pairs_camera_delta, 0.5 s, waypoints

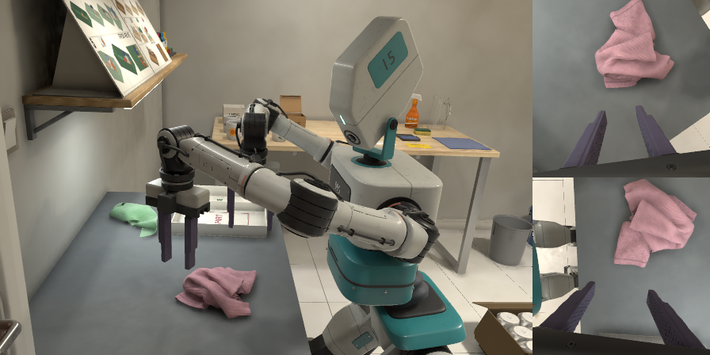R -41 119 1174, -5 94 33, -100 -7 4, 88. L -189 174 972, -5 94 33, 90 19 -40, 50. Base. Camera 632, 5 -94 -33

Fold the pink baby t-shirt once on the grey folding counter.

R: position x=+1 y=+78 z=-16 rotation rx=-0.1 ry=-1.3 rz=-0.5 grip=-38 | L: position x=-7 y=+56 z=+62 rotation rx=+0.4 ry=+0.4 rz=+0.2
